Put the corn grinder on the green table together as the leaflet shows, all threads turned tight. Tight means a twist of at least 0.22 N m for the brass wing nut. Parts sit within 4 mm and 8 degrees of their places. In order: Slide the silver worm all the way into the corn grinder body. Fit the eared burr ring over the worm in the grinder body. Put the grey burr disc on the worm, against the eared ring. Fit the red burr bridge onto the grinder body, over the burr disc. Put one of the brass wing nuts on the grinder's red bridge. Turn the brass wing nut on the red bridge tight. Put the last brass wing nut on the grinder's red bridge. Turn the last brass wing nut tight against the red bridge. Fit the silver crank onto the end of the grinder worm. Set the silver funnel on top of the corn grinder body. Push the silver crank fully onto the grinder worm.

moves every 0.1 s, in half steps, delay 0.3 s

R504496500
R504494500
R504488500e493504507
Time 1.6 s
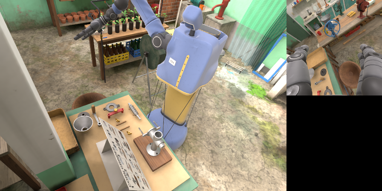C546 R413658538420553472496543590152t500408677i515590678m485590678e486595668

R503480499e493494507
R504472498e493484507
R506464499e493478507
R504454500e493472507
R504448500e495468508
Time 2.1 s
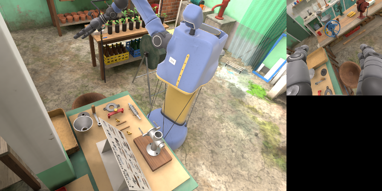C546 R413656538420553472496543590152t500408677i515590678m485590678e486593668

R504442500e498466511
R504444500e496468510
R504450500e495468508
R503456499e493470507
R503454499e493470507
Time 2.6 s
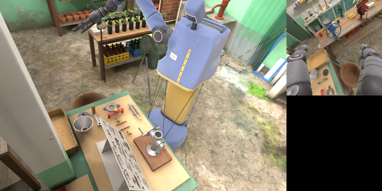C546 R413643538420553472496543590152t500408677i515590678m485590678e487582668

R504454500e493470507
R504452500e495468508
R504454500e493470507
R504452500e493470507
R504454500e493470507
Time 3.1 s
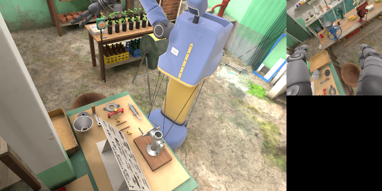C546 R413632538420553472496543590152t500408677i515590678m485590678e487570668

R503456499e493470507
R506454499e493472507
R506454499e493472507
R504456500e493472507
R504454500e494470510
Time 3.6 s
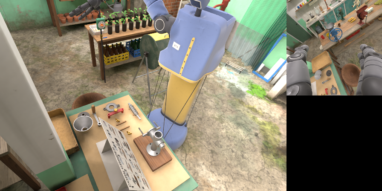C546 R413621538420553472496543590152t500408677i515590678m485590678e487559668

R504452500e494470510
R504452500e495470508
R504456500e493472507
R504458500e492474509
R503456499e492472509
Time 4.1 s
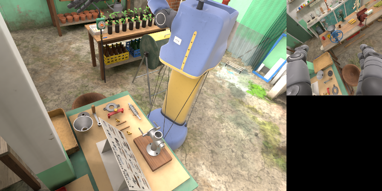C546 R413609538420553472496543590152t500408677i515590678m485590678e487548668

R504454500e493470507
R506454499e493470507
R506452499e492472509
R504454500e492472509
R504454500e492470509
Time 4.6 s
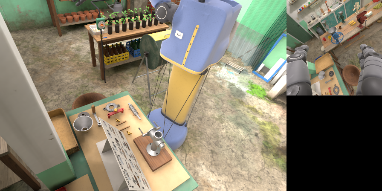C546 R413598538420553472496543590152t500408677i515590678m485590678e487537668

R504458500e490472508
R504464500e488474507
R504474500e490484508
R506482499e492496509
hold
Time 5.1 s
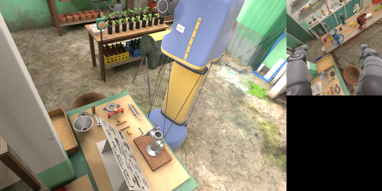C546 R413588538420553472496543590152t500408677i515590678m485590678e486525668

R504492500
hold
hold
hold
R498514518493506493500t500504500i500496500m500496500
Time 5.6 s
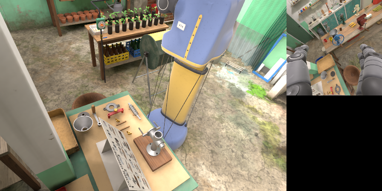C546 R413585538420553472496543590152t500408677i515590678m485590678e486521668

R491538537484514485500t500512500i500488500m500488500
R478566550478518479500e483566553
R470586554474520474500t500510499i500490499m500490499e485576557
R472602548472522470500t500508499i500490499m500490499e470598554
R479610537473520468500t500507500i500489500m500489500
R487614520475518468500t500506500i500488500m500488500
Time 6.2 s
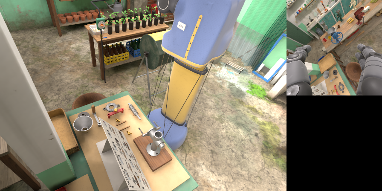C546 R410593545423557472507551586139t500418677i515580679m485580679e484529674

R496614507477518469500t500506500i500488500m500488500
R504614493480516468500t500507500i500488500m500488500
R512614484480514468500t500508500i500488500m500488500
R519614477480514468500t500508500i500488500m500488500
R525610471482512469500t500509500i500488500m500488500
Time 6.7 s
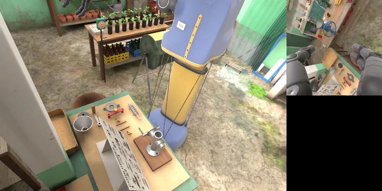C546 R404623553436570469538564567112t500429677i515563678m485563678e474555685

R529610466483512470500t500509500i500495500m500495500
R534608462483512470500t500510500i500495500m500495500
R538604458484512469500t500509500i500497500m500497500
R545602455484510469500t500511500i500497500m500497500
R551598454486510470500t500505500i500495500m500495500
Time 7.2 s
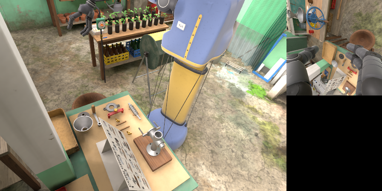C546 R409654547453580463563560550083t500442677i515547678m485547678e464579685

R556596453488510471500i500499500m500499500
R558592449489510469500t500504500i500497500m500497500
R560588446490508470500t500502500i500501500m500501500
R567584443490508470500
R571578441491506473500
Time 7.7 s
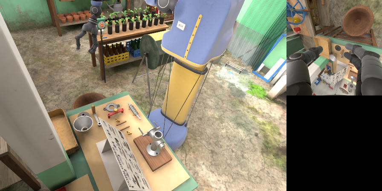C546 R421682535472585456582545535067t500453677i515542678m485542678e456601680

R576570437493504474500
R580566434494502475500
R580556434496502476500
R576548437497500479500e494586446
R578540433498498480500e490574444
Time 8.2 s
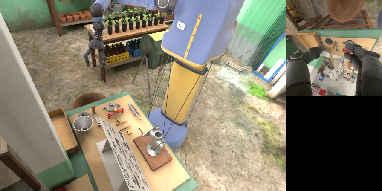C546 R438704520491586450593525526066t500455677i515543678m485543678e450632670

R584538430498496480500
R592534426498496480500
R593530424499494483500
R596522424501492484500
R598518425501492487500
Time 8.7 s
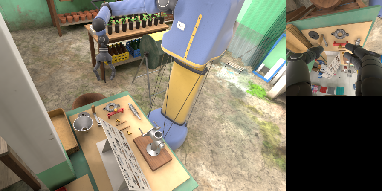C546 R458718502508585447596507526066t500455677i515543678m485543678e448657654

R598512427503490488500
R602510430503488488500
R603504431504488490500
R604502433503488492500
R607498436504484493500
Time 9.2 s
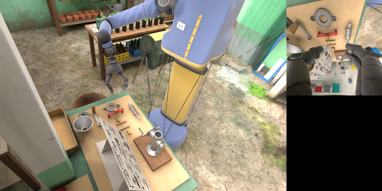C546 R483725483524583449594493533066t500455677i515543678m485543678e448678629

R607498440505484496500
R575498448497492505500e507518426
R526500462485504516500e496494491
R469506485476514523500e486472560
R426512500471518527500e497482609
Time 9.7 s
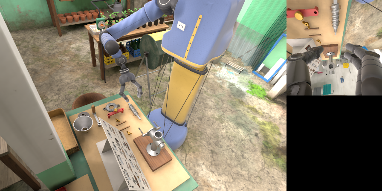C546 R511726465536582456589485544066t500455677i515543678m485543678e450690598

R408530499477518533500
R415552484490516539500
R448556488511510535500
R485546509529504525500
R504524524533500516500
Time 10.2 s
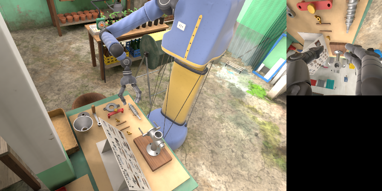C546 R502729459514578440593511536066t500455677i515543678m485543678e450689608

R514508530529498507500
R516498534523498501500e467448444
R517496532523498498500e452420448
R517498530524496496500e448404448
R519500529525496497500e451400443
